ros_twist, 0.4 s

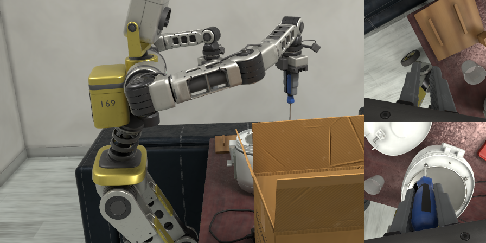R 514 22 320, -1 3 -100, 40 -91 -3, 24. L 290 391 243, -1 0 -100, 69 -73 0, 15. Base. Camera 128 -1618 817, 1 94 -33, 100 -4 -7

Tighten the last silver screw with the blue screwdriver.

right_twist: {linear: {x: -0.001, y: 0.000, z: -0.010}, angular: {x: 0.00, y: 0.01, z: 0.01}}
right_gripper: {position: 0.000}
left_twist: {linear: {x: 0.000, y: 0.000, z: 0.000}, angular: {x: 0.00, y: 0.00, z: 0.00}}
left_gripper: {position: 0.015}
cmd_vel: {linear: {x: 0.000, y: 0.000}, angular: {z: 0.000}}
